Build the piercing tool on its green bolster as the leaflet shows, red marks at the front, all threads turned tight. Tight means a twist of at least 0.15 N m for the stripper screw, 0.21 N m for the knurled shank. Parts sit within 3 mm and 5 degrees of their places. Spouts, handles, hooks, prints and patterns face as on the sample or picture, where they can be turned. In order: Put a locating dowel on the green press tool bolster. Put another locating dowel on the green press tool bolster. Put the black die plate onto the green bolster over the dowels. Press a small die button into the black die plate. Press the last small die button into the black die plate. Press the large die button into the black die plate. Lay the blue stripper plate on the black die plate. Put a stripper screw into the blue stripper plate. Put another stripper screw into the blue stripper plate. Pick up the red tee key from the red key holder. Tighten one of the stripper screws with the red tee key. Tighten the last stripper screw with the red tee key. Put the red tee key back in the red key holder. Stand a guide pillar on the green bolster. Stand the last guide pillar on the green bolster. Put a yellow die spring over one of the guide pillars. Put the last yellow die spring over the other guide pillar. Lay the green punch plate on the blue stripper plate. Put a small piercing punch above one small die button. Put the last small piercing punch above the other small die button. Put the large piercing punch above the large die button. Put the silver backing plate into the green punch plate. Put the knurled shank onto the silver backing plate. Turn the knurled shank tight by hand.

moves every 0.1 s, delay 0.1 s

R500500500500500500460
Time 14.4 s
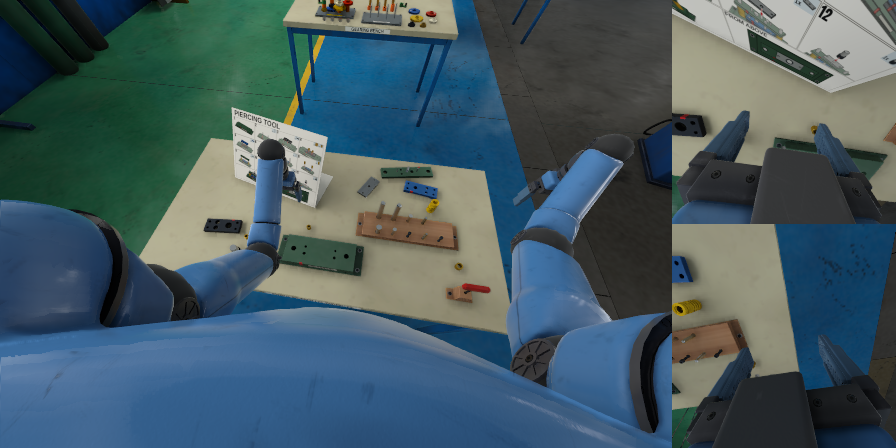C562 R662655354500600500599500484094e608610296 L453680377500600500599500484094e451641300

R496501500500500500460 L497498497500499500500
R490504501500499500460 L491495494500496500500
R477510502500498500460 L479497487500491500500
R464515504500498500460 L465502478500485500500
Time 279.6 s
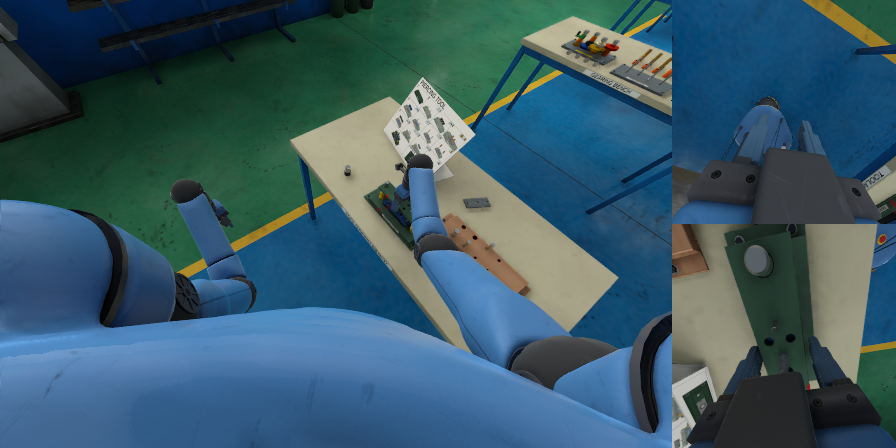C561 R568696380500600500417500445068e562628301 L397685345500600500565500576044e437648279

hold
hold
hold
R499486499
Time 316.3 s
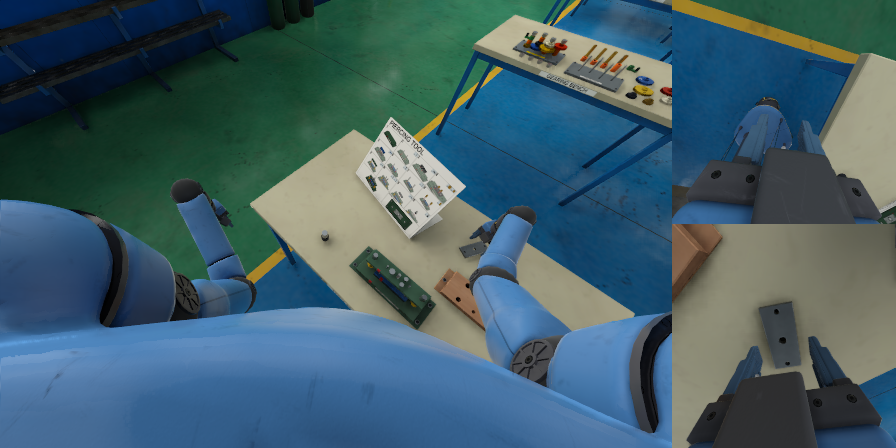C561 R644710340500600500471500596068e593632282 L397685345500600500565500576044e437648279

hold
hold
hold
hold
hold
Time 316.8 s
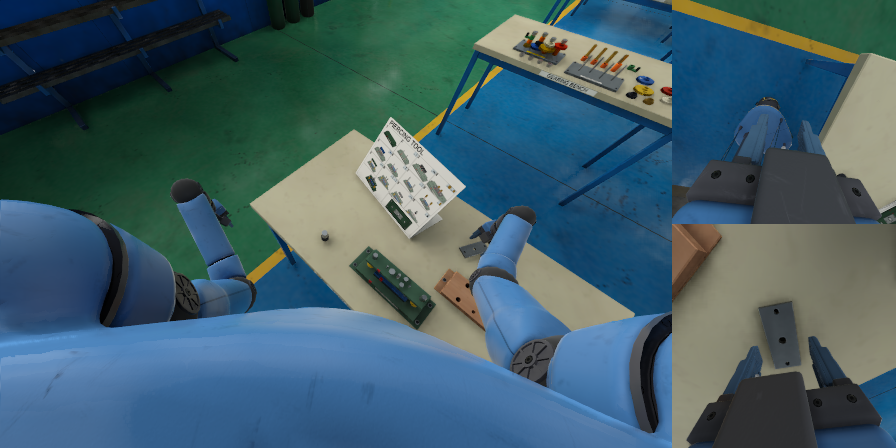C562 R644710340500600500471500596068e593633282 L397685344500600500565500576044e437648278

hold
R499500500
hold
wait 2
R500506500
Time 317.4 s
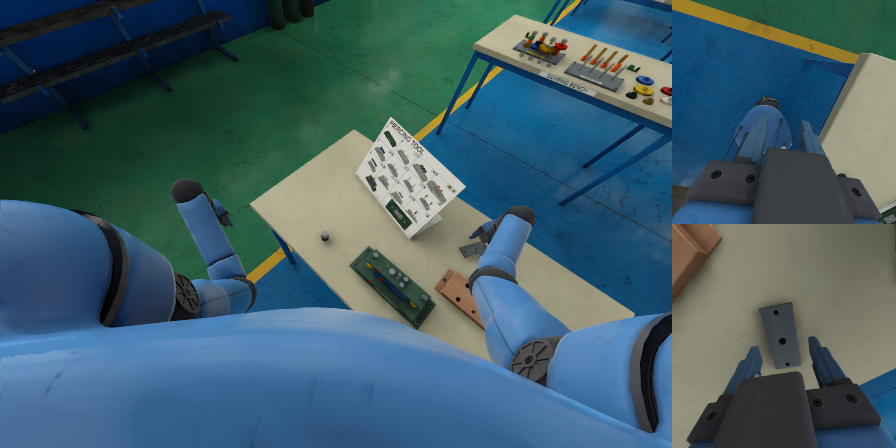C562 R644710340500600500471500596068e593633282 L397685344500600500565500576044e437648278

R500513499
R500516498
R500515498500500500474
R499510499
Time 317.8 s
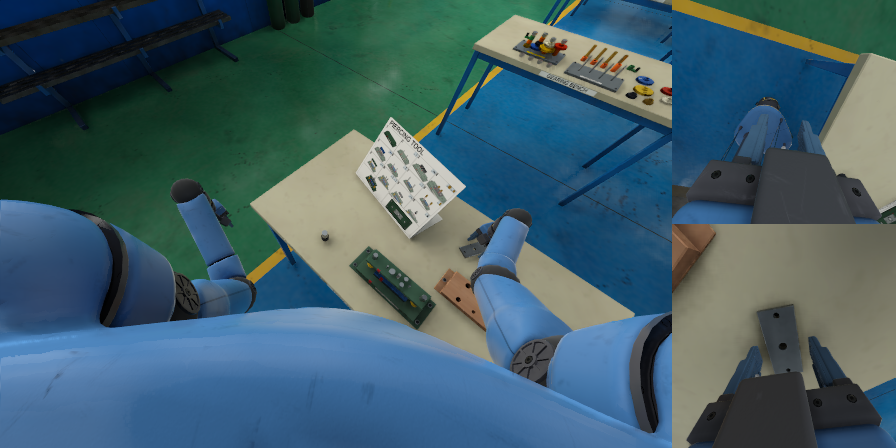C561 R644715340500600500471500596068e594632283 L397685344500600500565500576044e437648278

R500504500
hold
R500500500
hold
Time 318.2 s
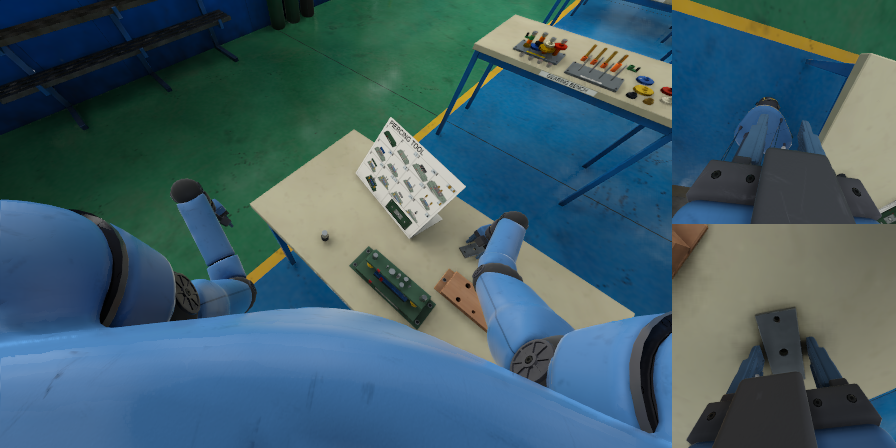C561 R644718340500600500471500596055e595631283 L397685344500600500565500576044e437648278

hold
hold
R500495500500500500492
R500488500500502500500
R502471500500508500500
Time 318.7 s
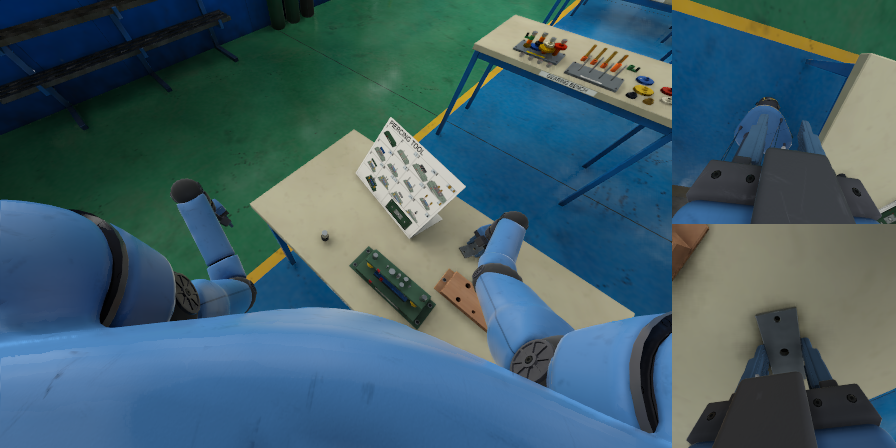C562 R644717339500600500471500596048e594631283 L397685344500600500565500576044e437648278

R504455499500514500500
R507443498500522500500
R508437497500528500500
R508438497500529500500
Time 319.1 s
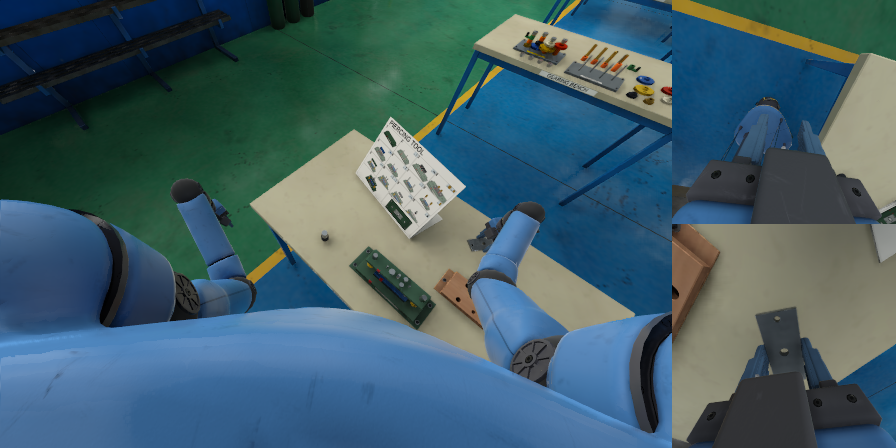C562 R646700339500600500492500600048e592634280 L397685344500600500565500576044e437648278

R508443498499527500500
R507458498499521500500
R505473499500514500500
R502486499
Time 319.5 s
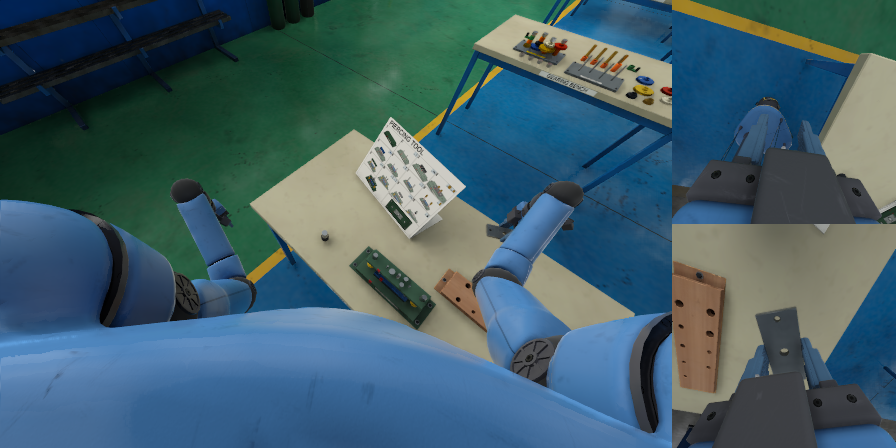C562 R649677338500600500530500595048e595632281 L397685344500600500565500576044e437648278

hold
R500498500500500500500
hold
hold
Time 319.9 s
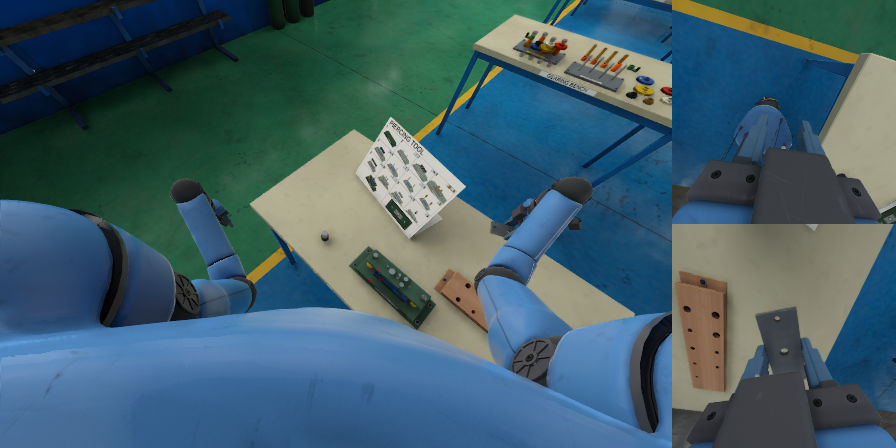C562 R649674338500600500536500593048e595631281 L397685344500600500565500576044e437648278

B499503499
B499508496
B499514494
B498520491
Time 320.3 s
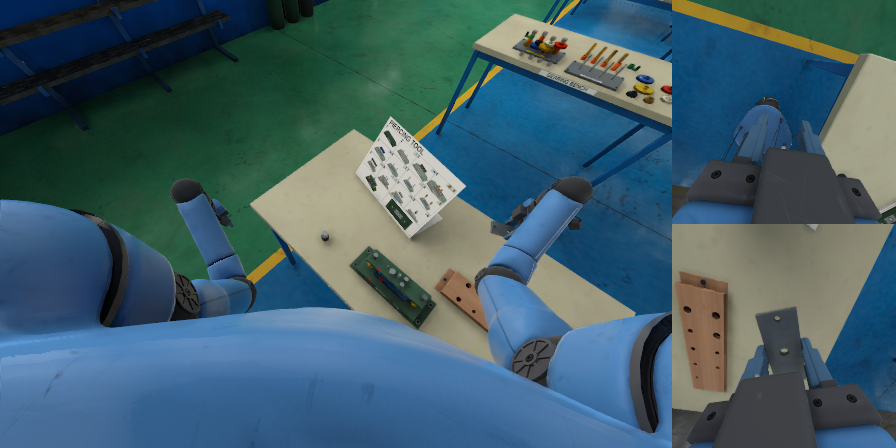C562 R649674338500600500536500593048e594631281 L397685344500600500565500576044e436648278

B497526489
B497531487
B497536485
B497541482
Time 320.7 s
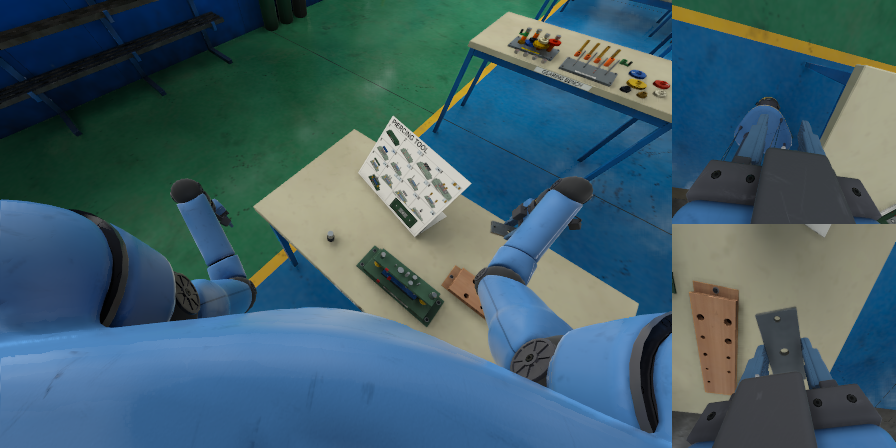C562 R649674338500600500536500593048e595631281 L397685344500600500565500576044e436648278

B496544480
B496547479
B496551478
B496555477
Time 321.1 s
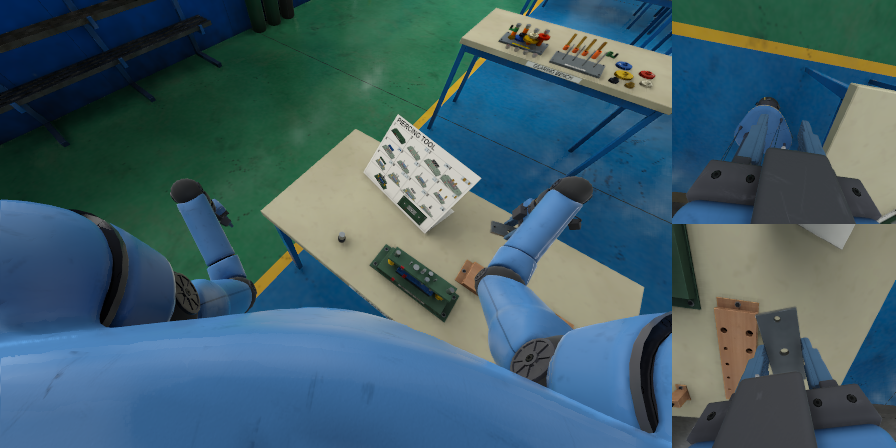C562 R649674338500600500536500593048e595631281 L397685344500600500565500576044e436648278

R498498500 B495557476
B495558475
B496558474
B496559474
